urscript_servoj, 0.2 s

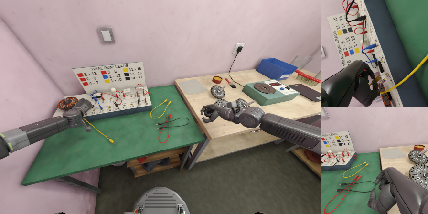R joints 69 75 -88 112 79 -21 54, 460 -230 989, 3 67 -74, 100 -4 0, 11, tips 18 28 106, 17 66 108, 7 43 75, -10 40 66, -21 39 60. L joints 64 67 -91 88 -9 -41 32, 576 524 953, 45 79 -42, -87 50 0, 0, tips 19 -36 106, 18 -59 107, 6 -45 63, -10 -43 55, -22 -42 51. Torso joints 364. Base. Head 0 45. Camera 75 0 1459, 70 0 -71, 0 -100 0
servoj([1.2003, 1.3034, -1.5361, 1.9494, 1.3854, -0.3683, 0.9406]) # right
rq_move(226) # right
set_thumb([0.018, 0.028, 0.106]) # right
set_index([0.017, 0.066, 0.108]) # right
set_middle([0.007, 0.043, 0.075]) # right
set_ring([-0.010, 0.040, 0.066]) # right
set_little([-0.021, 0.039, 0.060]) # right
servoj([1.1156, 1.1699, -1.5840, 1.5345, -0.1600, -0.7111, 0.5551]) # left
rq_move(254) # left
set_thumb([0.019, -0.036, 0.106]) # left
set_index([0.018, -0.059, 0.107]) # left
set_middle([0.006, -0.045, 0.063]) # left
set_ring([-0.010, -0.043, 0.055]) # left
set_little([-0.022, -0.042, 0.051]) # left
set_torso([0.364])
set_base([0.000, 0.000, 0.0000])
set_head([-0.0008, 0.7844])

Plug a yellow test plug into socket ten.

rq_move(224) # right
set_middle([0.006, 0.043, 0.074]) # right
set_ring([-0.010, 0.040, 0.067]) # right
servoj([1.0848, 1.1503, -1.5819, 1.5334, -0.2588, -0.7704, 0.5741]) # left
set_thumb([0.019, -0.045, 0.101]) # left
set_index([0.020, -0.051, 0.103]) # left
set_middle([0.006, -0.045, 0.062]) # left
set_base([0.000, 0.000, -0.0001])
set_head([-0.0019, 0.7838])
